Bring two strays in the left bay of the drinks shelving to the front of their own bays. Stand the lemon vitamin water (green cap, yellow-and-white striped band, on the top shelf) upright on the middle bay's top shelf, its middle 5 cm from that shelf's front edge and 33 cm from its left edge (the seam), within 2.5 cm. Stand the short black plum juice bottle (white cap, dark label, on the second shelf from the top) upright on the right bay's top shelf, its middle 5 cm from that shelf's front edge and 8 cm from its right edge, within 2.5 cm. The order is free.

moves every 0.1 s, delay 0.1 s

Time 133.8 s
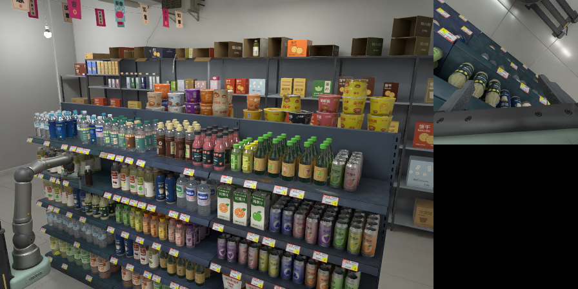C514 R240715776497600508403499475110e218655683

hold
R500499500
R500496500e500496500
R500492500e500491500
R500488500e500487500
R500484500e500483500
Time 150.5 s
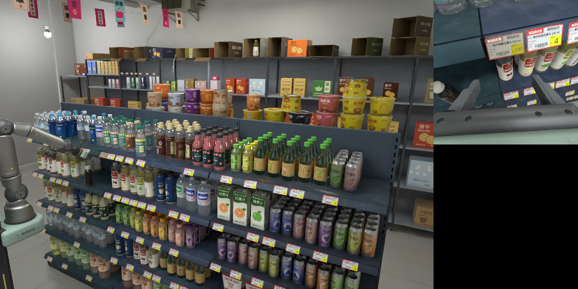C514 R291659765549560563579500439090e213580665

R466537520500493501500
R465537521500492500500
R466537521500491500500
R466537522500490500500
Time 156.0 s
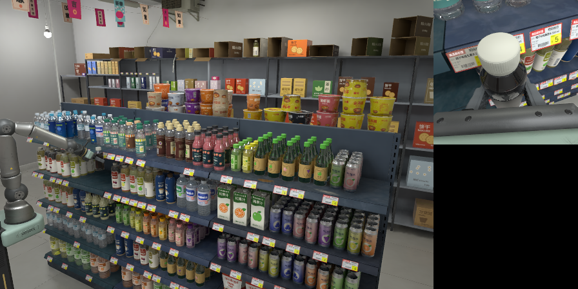C514 R311651754556559558572500431052e214580666

R535467479500502499500
R535467479500502500500
R535467479
R535467480500501500500
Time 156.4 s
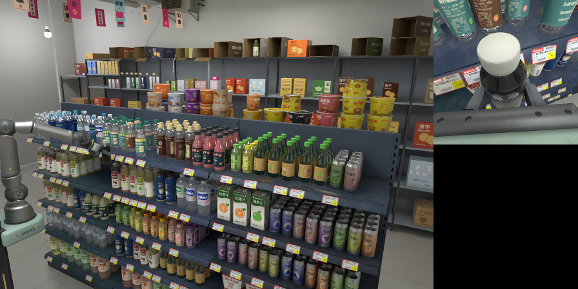C514 R327636744557559557571500430052e218580667

R533470482500502499500
R529473483
R521479487501501500500
R514486492
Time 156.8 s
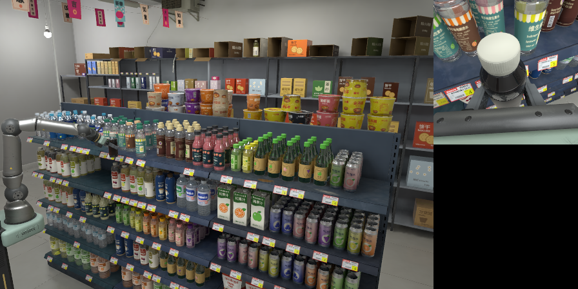C514 R341624737558559556570500428052e223581671

R507493496
hold
hold
hold
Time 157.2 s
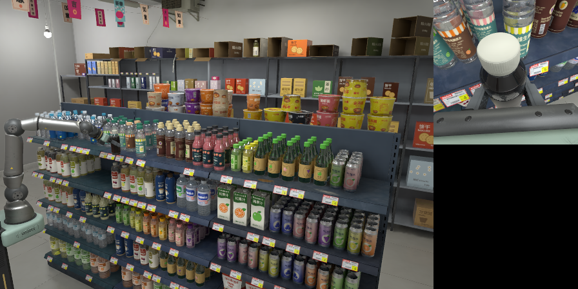C514 R343621735558559556569500428052e224581671

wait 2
B500499500
B500497500
B500493500
B500489500
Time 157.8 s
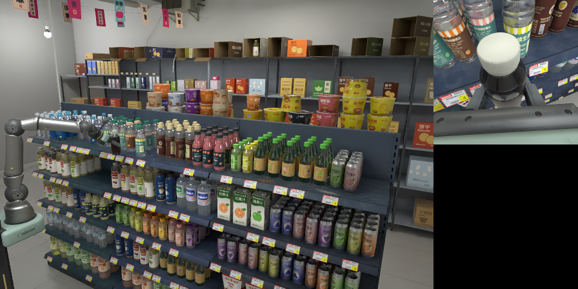C514 R344621735558559556569500428052e225581671

B500486500
B500482500
B500478500
B500475500
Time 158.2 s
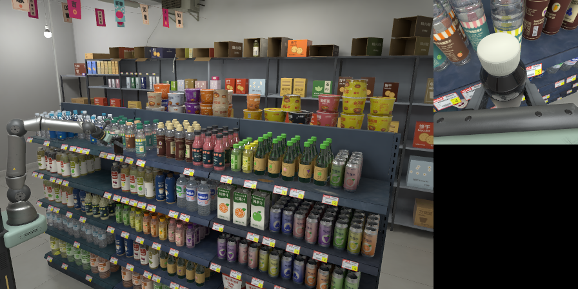C514 R350621731558559556569500428052e230581668

B500472500
B500469500
B500465500
B500462500
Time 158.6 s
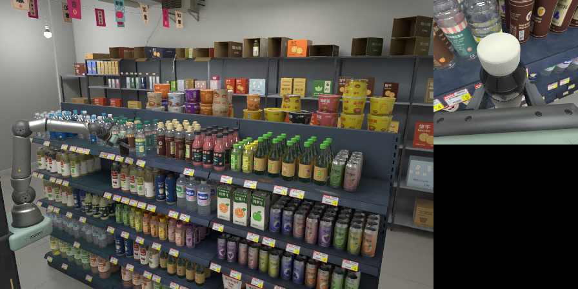C514 R364621724558559556569500428052e244581660

B500459500
B500456500
B500453500
B500451500
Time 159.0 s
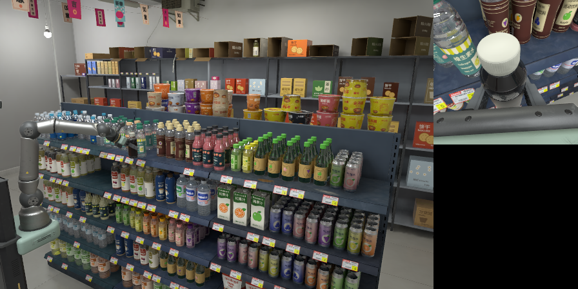C514 R381621714558559556569500428052e262581651

B500448500
B500445501
B500443501
B500441500
